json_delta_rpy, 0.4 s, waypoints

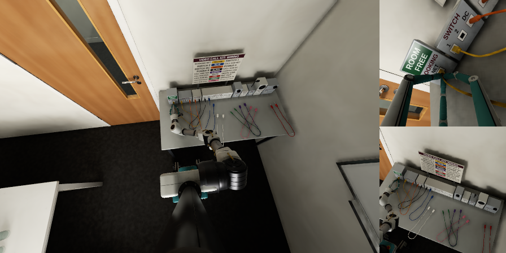R 727 67 42, 97 1 -25, -25 0 -97, 2, tips 0 -8 197, 6 5 198, -5 5 198. Base. Camera 31 -10 1203, 36 -4 -93, -13 -99 0

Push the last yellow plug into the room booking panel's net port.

{"arm": {"position": {"x": -10.8, "y": -2.1, "z": 9.7}, "rotation": {"roll": 0.0, "pitch": -0.2, "yaw": -0.2}, "grip": 0.17, "thumb": {"thumb_x": 0.0, "thumb_y": -12.8, "thumb_z": 2.1}, "index": {"index_x": 11.7, "index_y": 5.1, "index_z": 1.5}, "middle": {"middle_x": -13.8, "middle_y": 6.1, "middle_z": 1.5}}, "base": {"forward": 0.0, "left": -0.1, "turn_left": 0.0}}
